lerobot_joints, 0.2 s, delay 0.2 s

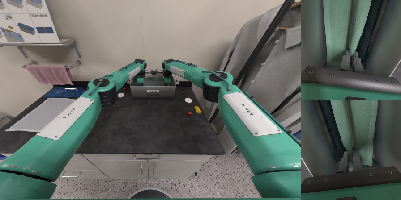R joints 93 5 -110 32 106 -78 -64, 830 -129 54, 7 -1 -100, 100 -1 7, 10. L joints 89 -5 -100 18 97 -83 -67, 832 72 53, 6 1 -100, -100 1 -6, 8. Torso joints 589. Base. Head 0 41. Camera 142 -1 537, 75 0 -66, 0 -100 0
{"right_j1.pos": 92.9, "right_j2.pos": 5.2, "right_j3.pos": -110.4, "right_j4.pos": 32.5, "right_j5.pos": 106.4, "right_j6.pos": -78.1, "right_j7.pos": -63.7, "right_grip.pos": 9, "left_j1.pos": 89.0, "left_j2.pos": -5.3, "left_j3.pos": -100.3, "left_j4.pos": 17.8, "left_j5.pos": 97.3, "left_j6.pos": -83.1, "left_j7.pos": -67.4, "left_grip.pos": 7, "t1.pos": 588.9, "forward.pos": 0.0, "left.pos": 0.0, "turn_left.pos": 0.0, "pan.pos": -0.1, "tilt.pos": 41.2}

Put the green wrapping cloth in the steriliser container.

{"right_j1.pos": 92.7, "right_j2.pos": 5.2, "right_j3.pos": -110.0, "right_j4.pos": 32.4, "right_j5.pos": 106.9, "right_j6.pos": -79.5, "right_j7.pos": -63.8, "right_grip.pos": 22, "left_j1.pos": 89.8, "left_j2.pos": 0.0, "left_j3.pos": -99.9, "left_j4.pos": 28.7, "left_j5.pos": 97.1, "left_j6.pos": -82.8, "left_j7.pos": -61.9, "left_grip.pos": 21, "t1.pos": 588.9, "forward.pos": 0.0, "left.pos": -0.1, "turn_left.pos": 0.0, "pan.pos": -0.2, "tilt.pos": 41.2}
